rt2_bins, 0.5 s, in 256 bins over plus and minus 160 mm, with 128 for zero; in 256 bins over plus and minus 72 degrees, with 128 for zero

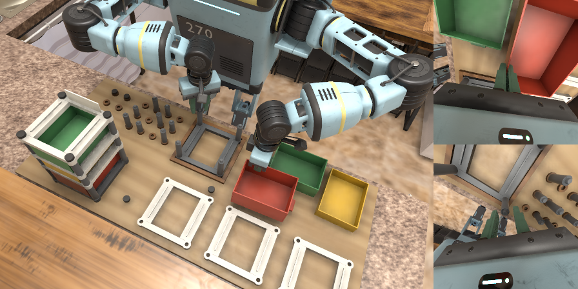R 295 52 111, 0 0 -100, 72 -70 0, 31. L 392 293 90, 0 0 -100, 100 6 0, 3. Base. Camera 851 343 845, -52 -21 -83, -44 90 5

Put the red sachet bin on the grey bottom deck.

0 136 62 156 128 128 128 184 140 111 192 128 128 156 255 128 128 128
